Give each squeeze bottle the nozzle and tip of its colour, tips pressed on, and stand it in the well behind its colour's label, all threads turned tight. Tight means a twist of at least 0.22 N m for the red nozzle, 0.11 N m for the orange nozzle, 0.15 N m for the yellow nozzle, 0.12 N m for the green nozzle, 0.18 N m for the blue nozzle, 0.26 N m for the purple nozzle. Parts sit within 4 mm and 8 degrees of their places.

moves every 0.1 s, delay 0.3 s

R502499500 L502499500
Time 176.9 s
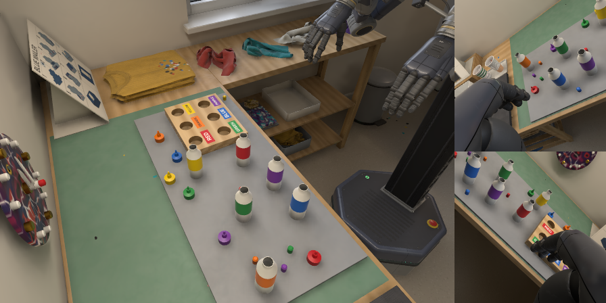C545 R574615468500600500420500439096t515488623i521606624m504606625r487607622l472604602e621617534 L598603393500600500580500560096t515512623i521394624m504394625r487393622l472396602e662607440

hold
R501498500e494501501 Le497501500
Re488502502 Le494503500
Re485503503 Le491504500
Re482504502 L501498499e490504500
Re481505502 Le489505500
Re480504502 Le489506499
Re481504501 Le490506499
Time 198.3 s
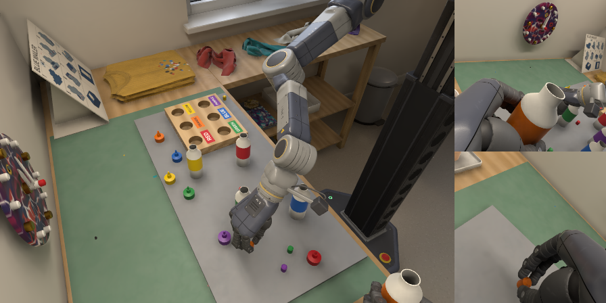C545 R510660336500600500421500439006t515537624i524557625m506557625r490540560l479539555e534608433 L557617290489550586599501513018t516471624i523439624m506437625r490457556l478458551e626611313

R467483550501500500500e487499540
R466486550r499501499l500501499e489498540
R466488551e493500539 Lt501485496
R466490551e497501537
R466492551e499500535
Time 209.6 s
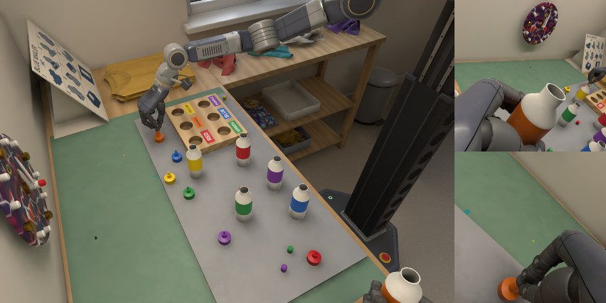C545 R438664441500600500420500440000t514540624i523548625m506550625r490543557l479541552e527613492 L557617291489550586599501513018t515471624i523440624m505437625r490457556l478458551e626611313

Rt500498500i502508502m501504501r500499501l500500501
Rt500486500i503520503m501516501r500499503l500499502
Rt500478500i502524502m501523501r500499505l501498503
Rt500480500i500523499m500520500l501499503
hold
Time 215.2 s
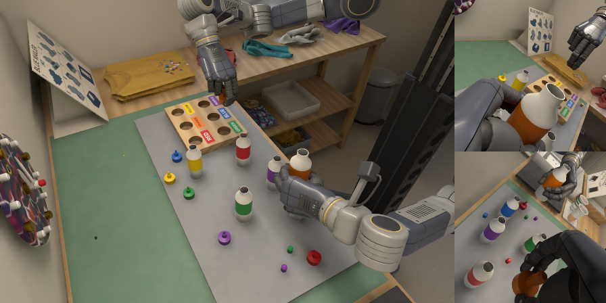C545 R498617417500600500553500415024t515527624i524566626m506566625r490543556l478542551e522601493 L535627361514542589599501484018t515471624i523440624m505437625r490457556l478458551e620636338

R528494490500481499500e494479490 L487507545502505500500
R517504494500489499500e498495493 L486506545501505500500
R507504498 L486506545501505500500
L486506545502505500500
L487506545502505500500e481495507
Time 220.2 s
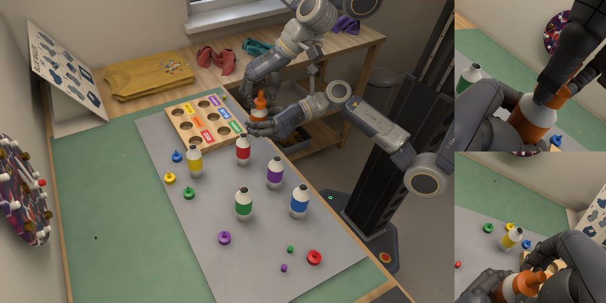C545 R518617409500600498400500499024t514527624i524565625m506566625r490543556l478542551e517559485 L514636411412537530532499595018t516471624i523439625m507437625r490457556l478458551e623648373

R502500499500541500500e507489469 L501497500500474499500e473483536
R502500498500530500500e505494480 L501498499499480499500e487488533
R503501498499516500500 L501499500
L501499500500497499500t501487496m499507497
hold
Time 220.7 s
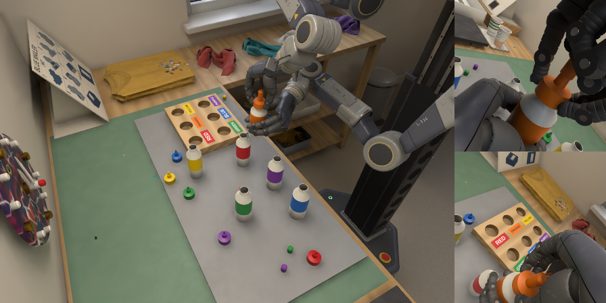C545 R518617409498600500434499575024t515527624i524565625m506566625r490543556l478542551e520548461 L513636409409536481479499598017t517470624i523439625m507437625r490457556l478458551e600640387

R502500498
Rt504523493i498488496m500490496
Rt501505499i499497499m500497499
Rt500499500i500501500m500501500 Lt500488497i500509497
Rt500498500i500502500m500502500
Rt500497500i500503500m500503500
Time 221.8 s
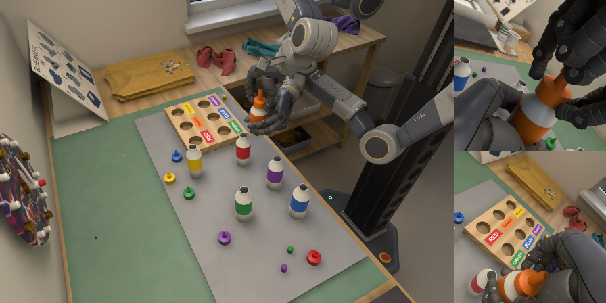C545 R518617409498600499440500580035t515521625i524571625m506572625r490543557l478542551e520547459 L513635409410536476474499597017t517470623i524440624m506437625r490457556l478458551e598638391

R501500500500496500500m500497500r500500502l500500503 L502500499500502500500
R501500500500485500500r500500502l500500502 L501500499500509500500e516510494
R502499500500472500500r500500502 L501500499500517500500
R502499500500461500500e496502527 L502500500500525500500
R502499500500454500500r500500502l501500501e493512537 L503499500500529500500
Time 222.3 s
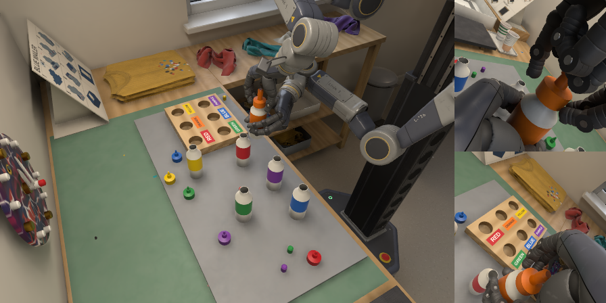C545 R518617408499600499436500577040t515519624i524574625m507575625r490541563l478540557e520547459 L513635409409536479477499597017t516471623i524440624m506437625r490457556l478458551e599638391

R501500500500451500500e492522547 L503499500500531500500
R501500500500450500500r500499501l501499501e496525553 L502500501500531500500
R501499500500451500500e501528557 L501500501500531501500
R501499501500453501500e506532557 L502499501500530501500
R501499501499458501500 L503499500500526501500
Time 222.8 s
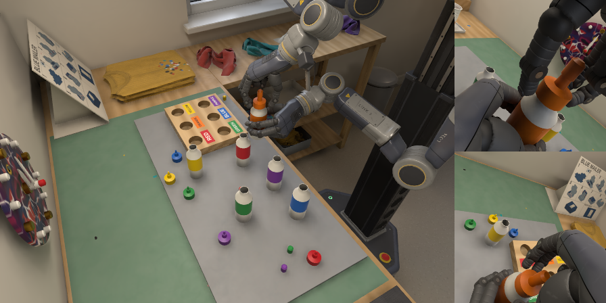C545 R518617408500600499400500506040t515519624i524574625m506574625r490541566l479540559e518551476 L514636411411538526527499596017t516471623i524440624m506437625r490457556l478458551e618647379

R501499500499462500500 L502499499500523500500
R501500500500464500500e514513532 L501499499500522500500
R500500500500466500500e513504525 L501499499501522501500
R501500499500467500500e511493518 L501500500500521500500
R501500499500466500500e507499512 L502499500500521500500
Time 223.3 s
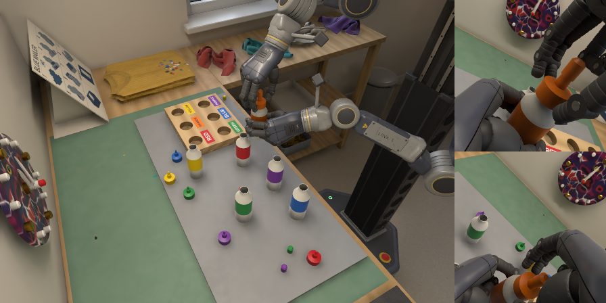C545 R518617409501600499427500431040t515519625i524574625m506574625r490540566l479539560e522565504 L515636413435537566571499571017t516471623i524440624m506437625r490457556l478458551e635650376

R501499500500464500500 L503499500500523500500
R501499500500462500500 L502499500500525501500
R501500499500458501500 L502499501500527501500
R501500499500454501500e487527477 L502499501500528500500
R502500499500452500500e485518470 L502498500500530500500t499486497m500507498
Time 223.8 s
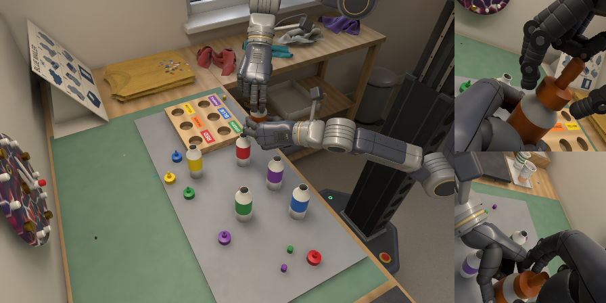C545 R518617409502600500485500401040t515519625i524574625m506574625r490540566l479539560e526568512 L516636413466537587593499536017t516471623i524440624m506437625r490457556l478458551e631649374

R502500499500451500500 L502498499501531500500
R502499499500450501500e484503458 L502498499501531500500
R502499500500450501500 L503499499500531500500
R502499500500456500500e489496456 L503498499500527501500
R502500500500465500500 L502498500500522500500
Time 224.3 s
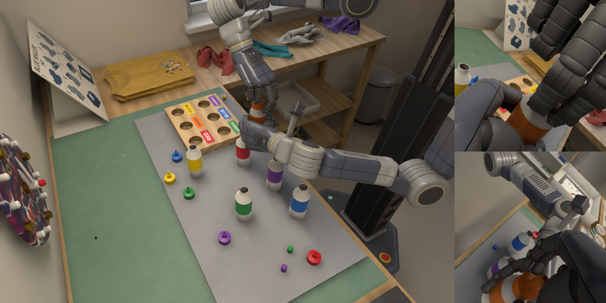C545 R518617408502600501567499426040t515519625i524574625m506574625r490540566l479539560e519581499 L518636413518536591598499481017t515471624i524440624m506437625r490457556l478458551e612644363

R502499500500478501500 L502499500500513500500
L502500500500505500500
R502499501
hold
R501500500t500502500i500498500m500499500
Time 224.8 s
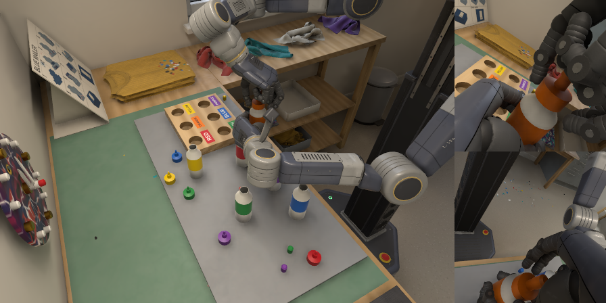C545 R518617408501600501598499481040t515519625i524574625m506574625r490540566l479539560e515579480 L520635412552536578583500445017t515471624i524440624m506437625r490457556l478458551e592631357

R500500500t500505500i500495500m500496500 Lt501486497m499508497
R500499500t500505500i500495500m500496500 L501499500499500501500
R500498500500500501500t500505500i500495500m500496500 L501499500
R500498500t500499500i500495500m500496500 L501499500499500502500
R501498500i500495500m500496501
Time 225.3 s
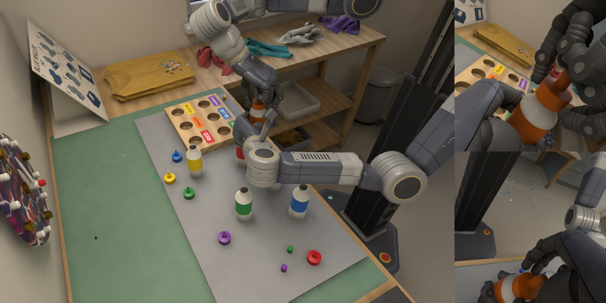C545 R518617408501600501598500481034t515522625i524570625m506572625r490540566l479539560e514579480 L520636412552536577583500444017t515471624i524440624m506437625r490457556l478458551e591631357

Ri500499500m500496501 L501500500
R501499500m500495500
Rt500503499i499498499m500498499
R501499500500509500500t501516497i499491498m500493497r500500499l500500499e501498508 L501499500500494500500
R501500500500522500500t502525493i498487496m499489495r500500497l500500497 L501499500500486500500
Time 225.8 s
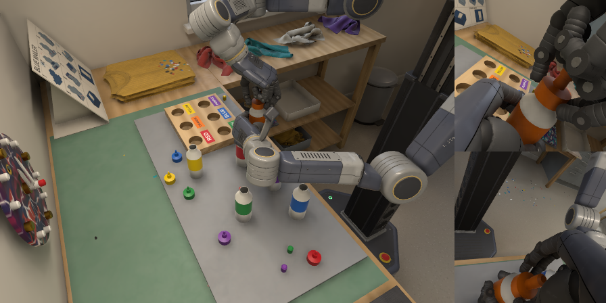C545 R518616408500600501598500481030t515521625i524566626m506566626r490540566l479539560e514579480 L520636412551538577583500444017t515471624i524440624m506437625r490457556l478458551e591630357

R502500501500534501500t503525493m499488495l501500497e506505531 L502500500499478500500
R502499501500544501500i498487496m499487495r500500497e510504540 L502500500499472500500
R502499501499548500500t504526492i498486496m500486495r500500497l501501497e514498545 L501499500500470500500
R502499500499549500500t504530490i497484495m500485494 L501499500501470500500
R501499500500549500500t505533488i497483494m500484493r500500497l500500498 L500500500501470500500
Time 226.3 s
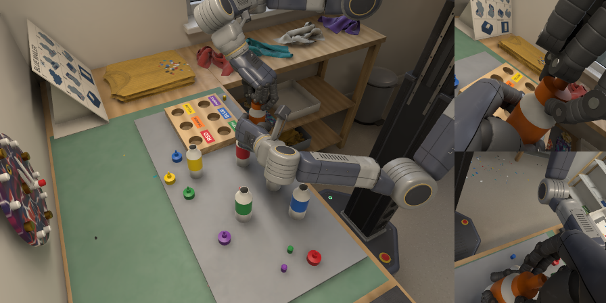C545 R517617408500600501583501444025t514525624i524564625m506565625r490540563l479539557e516580488 L519636413531539587594500467017t515471624i524440624m506437625r490457556l478458551e600637358

R501499500500548500500r500500497l500500498e515479529 L500500499500470500500t502486496m500508496e521507512
R502499499500545500500l500500498e513462521 L500500498500472500500e533509520
R502499499500541500500r500501498l500501498 L501500497500473501500
R503500500500539500500e504476501 L501501498500475500500
R502500500500537501500e496501493 L500500498500477500500
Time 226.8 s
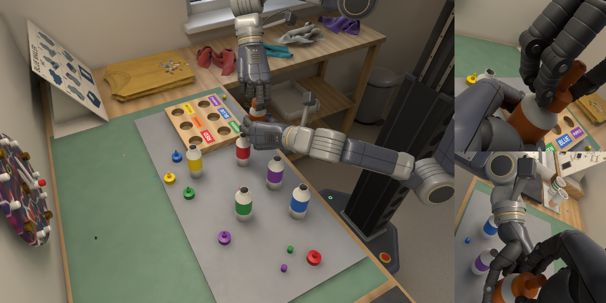C545 R517617409501600500506500400024t513525624i524563625m507564625r490540559l479540553e524574509 L516636413479539590597500523017t515471624i524440624m506437625r490457556l478458551e623648367

R501500499501536501500t507533487r499501499l500501499e489513486 L500501498500478500500
R501500499501536500500 L499501498500477499500
R501500499501537500500 L500500498500477499500
R502499499501537501500i497482493r500502499l500501500 L500499498500477500500
R502499499501540501500 L500500498500475500500
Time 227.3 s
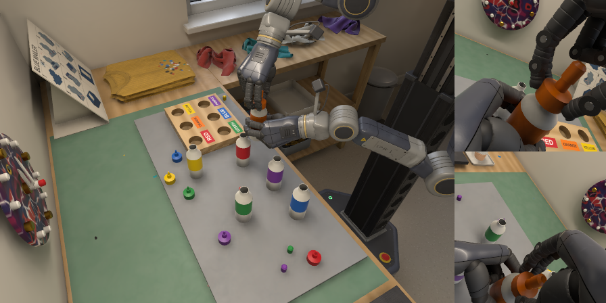C545 R518617408501600499439500421024t514525624i524563625m507564625r490541557l478541551e525567509 L515636412442539571577501563017t515471624i524440624m506437625r490457556l478458551e635650375

R501499499501545500500 L500500498500471500500
R501499499501549500500e489489440 L499500498500469500500
R501500500502550500500e498473441 L499500498500468500500
R501499500502550500500e505469446 L500499498500468500500
R502498500501550500500e508476453 L501499498500468500500
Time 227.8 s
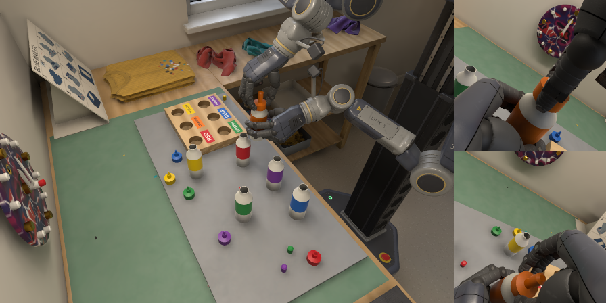C545 R518617408501600498401501487023t515525624i526563625m507564625r490543556l478542551e517561489 L514636410415539536539500592017t516470624i524440624m506437625r490457556l478458551e628650376

R502498499501546500500e508483463 L502499499500471499500
R501499500501538500500t508530489i495484494m498485493e508487472 L502499499500476499500
R501499500500525500500t511533488i495484494m498482492e506490484 L501499499500483499500
R502499500500511500500t515533488 L501499499e493494512
Rt517533488 L502499499500497500500
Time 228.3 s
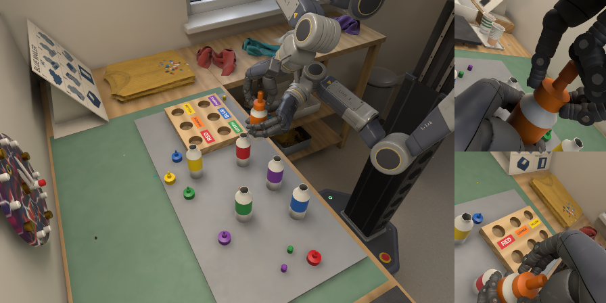C545 R517617408500600500429500570023t510526624i526562625m507565626r490543556l478542551e519549463 L513636408409538485484500599017t516470624i524440624m506437625r490456556l478458551e605642387

Rt518533487
L501499499
hold
Rt519534487i497484494
R501500499 L501500499501498500500
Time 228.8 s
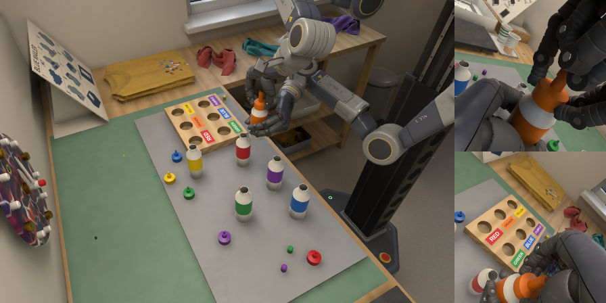C545 R518617408500600500440500580023t508526623i524562625m507565626r490543556l478542551e521546459 L514635407411538476474501597016t516471624i524441624m506438625r490456556l478458551e601639392

L501500498
Rt519534486
hold
Lt501485496i499504499
Rt516535486i496483493 L502499500500500501500t501488497i499503500m500504498
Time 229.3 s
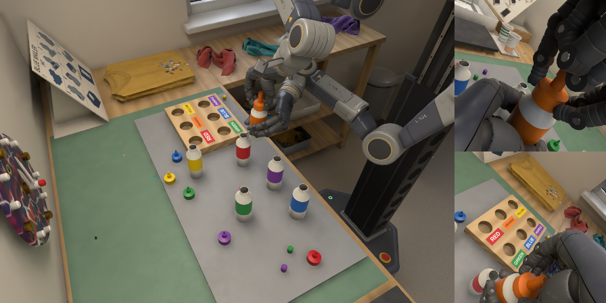C545 R517617408500600500440500580023t510525624i525562625m507565625r490543556l478542551e521546458 L513636407411539476474500596016t516471624i524441624m506439625r490456556l478458551e601639392

Lt500496499i500501500m500501499
Lt500501500i500500499m500499500r500500501
Lt500502500i500499499m500498500r500500501
Rt505534487i496480493m499487494 L501499500500499500500t500503500i500498500m500497500r500499500
Rt499533487i497479492 Lt500503500i500497500m500496500
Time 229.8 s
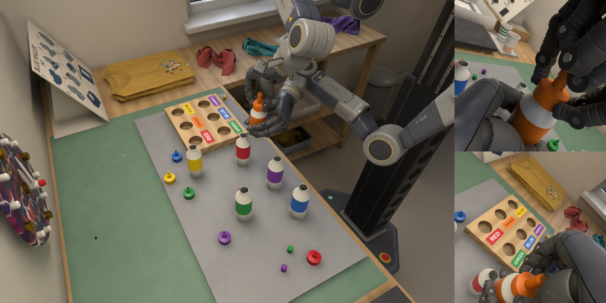C545 R518617408500600500440500580024t519524624i524563625m506563625r490543556l478542551e521546458 L513636407411539476474500597019t516472624i524439625m507438625r490456556l478458551e601639392

Rt496532488m500490495 Lt500512500i500485501m500485499r500503503l500501504
Rt494529490i498480493m501492496 Lt499515501i501477501m499478499r500504507l500501503
Rt493522493i497483494m501495498 Lt499511500i499482500m499480498r500503505l501502506
Rt492523493 Li499493500m500493500l500501503
Ri497484494 Lm500502501r500500502l500500503
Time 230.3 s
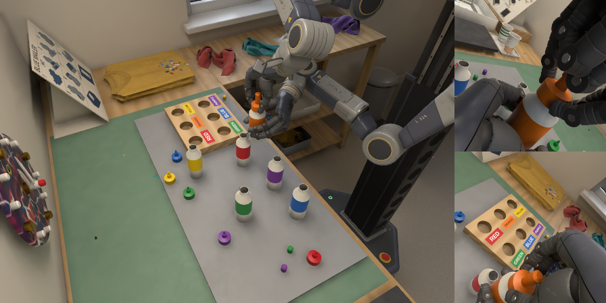C545 R517617408500600500440500580022t527526624i524565626m505560624r490543556l478542551e521546458 L513636407411539476474500596039t516481624i525428625m507426625r490457559l478459553e601639392

Rt496523493 Lt500501500l500500502
R500499500500498500500 L504499501r500500502
R495495498500489500500 L518499505r500500502l501500501e512505503
R489490497500478501500e498498515 L532495508l501500501e522510506
R484485500500471501500t499524493i499485496m500491496e495505527 L531476505500502500500r500501501e519508508
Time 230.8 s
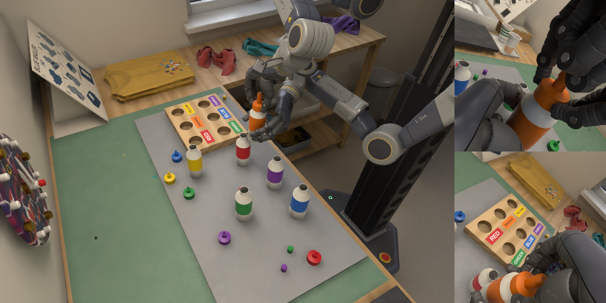C545 R517617408500600500440500580024t519525624i523564625m506563625r490543556l478542551e521546458 L513636407411539475473500596058t515490624i524416625m506416625r490459564l478460558e601639392

R478483505500469500500t499526492i498485495m500490496e493510537 L522458499500505500500e510504503
R470493516500476500500t500529490i498483494m500488495e493517545 L515459485500514499500e515508486
R465506527500484500500t502533488i497481493m500486494e495523550 L511468471500523498500
R463513532500486500500t503533487m500485493e500524553 L512475462500530498500
R462514533499486501500e506522553 L514478458500533498500
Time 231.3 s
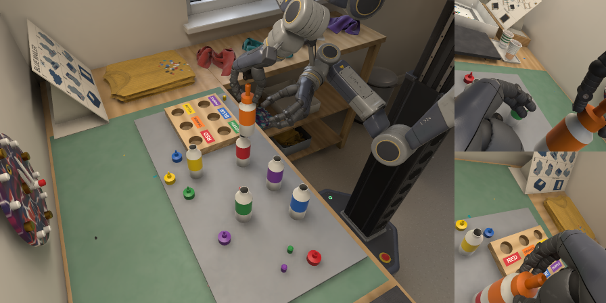C545 R508611409500600499411500546024t516525624i524564626m506564626r490543556l478542551e519548470 L526623408410539482481500598058t515490624i524417625m506416625r490460566l479461559e609642394

R467512531499488501500 L515480462500530499500
R474510526500490501500 L512483470500525501500
R477509522500491501500 L509487475499522500500
R477509520500492500500t503532488i496482493m499486493 L508490476499520499500
R477509520500492500500t502524493i497486495m499489496e510506521 L507492476499520499500
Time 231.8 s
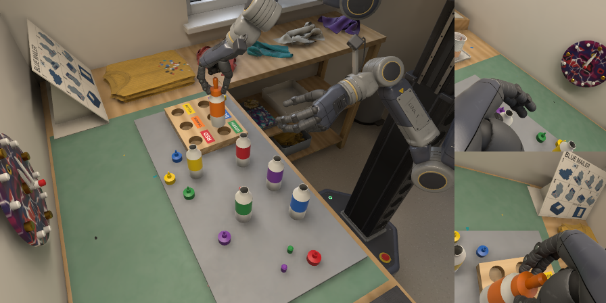C545 R488618426500600499402501522023t515525624i525563625m507564626r490543556l478542551e520559497 L532611390416543532535499594058t515490624i524417625m506416625r490460566l479461559e630649379

R478509520500492501500t502523493m499490496e510505519 L507492477499521500500
R479509520500492501500t503524493e509507516 L508491478500521500500
R477510522500492500500 L508494476499524499500
R473513525500490500500 L509497471499528499500
R472515525500490500500 L509501468499530499500
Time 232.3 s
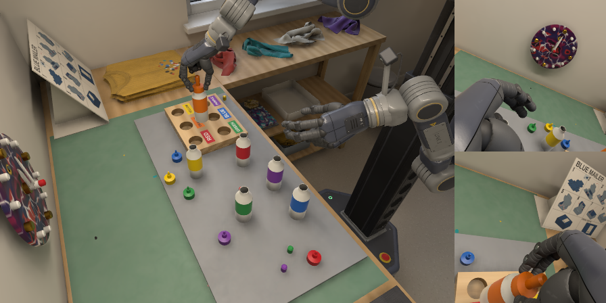C545 R474623438500600499400500506024t515525624i525563625m506564626r490543556l478542551e526563511 L537606378434545561568500573058t515490624i524417625m506416625r490460566l479461559e633649378

R479518519500492501500t503527491i496485494m500488495e505514508 L510511466498533500500
R488518511500495501500t504530489i496483493m500487494e503511505 L511523466498533500500
R496510504t504534488i496482493m499485494e500506501 L510536471498528500500e495492472
R501502501t503526492i498486495m500489496 L508548478498521501500e511499477
Rt503524493m500490496 L506555485499514500500e515503490
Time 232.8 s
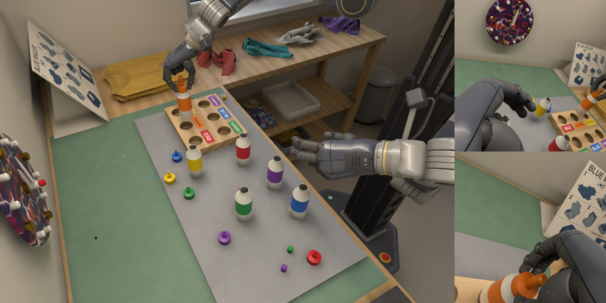C545 R461633450501600499401501489024t515525624i524563625m506564626r490543556l478542551e530570518 L542609361477548585596500527058t515490624i524417625m506416625r490460566l479461559e613645366

L504555491499508500500
L502546497499504500500
L501533499
L501517500
hold
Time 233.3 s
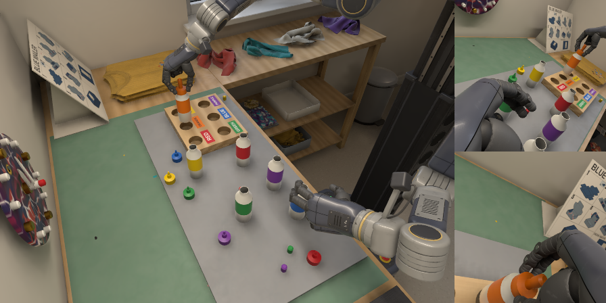C545 R460634450500600499401500489024t515524624i524563625m506564626r490543556l478542551e531572519 L546637352503549587600500496058t515490624i524417625m506416625r490460566l479461559e616644358

hold
hold
hold
hold
R501498500 L501499501
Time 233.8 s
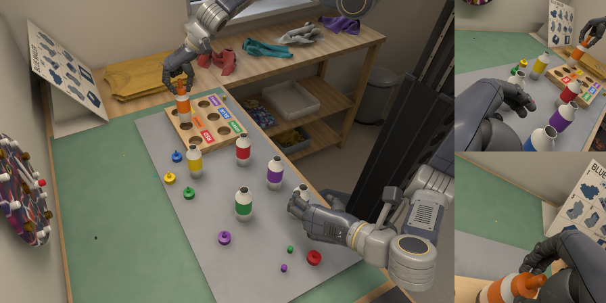C545 R460634450500600499401500489024t515524624i524563625m506564626r490543556l478542551e531572519 L546643352504550587600500496058t515490624i524417625m506416625r490460566l479461559e618645360

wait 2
R502500500 L501501500
R502506500502500501500 L500512504
R502512499503500501500 L498524508
R502514499502500501500 L497534513
R501514500 L496539517
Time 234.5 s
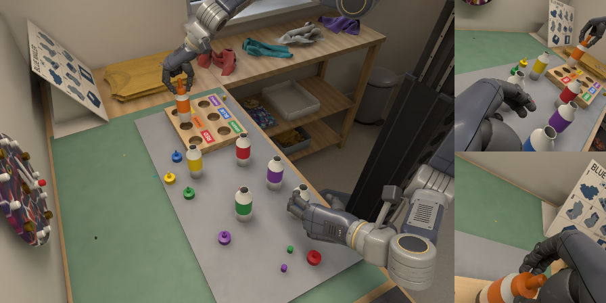C545 R460634450500600500401500489024t515524624i524563625m506564626r490543556l478542551e530572519 L546644352504550587600500496058t515490624i524417625m506416625r490460566l479461559e619645361

R501511500 L497538521
R501507500 L499532523
R502507500 L500522521
R502509499e497502496 L501512517
R501511499 L501505509
